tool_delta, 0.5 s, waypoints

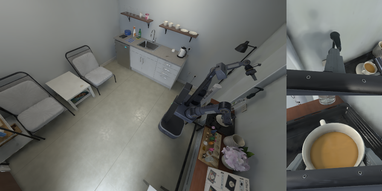R 1206 1089 521, 66 58 48, 59 0 -81, 97. L 1395 660 836, 41 42 -81, -89 -1 -46, 0. Base. Camera 2167, 7 79 61, 100 -9 0

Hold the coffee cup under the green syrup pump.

R580496453500500500487 L500500500 B500500500
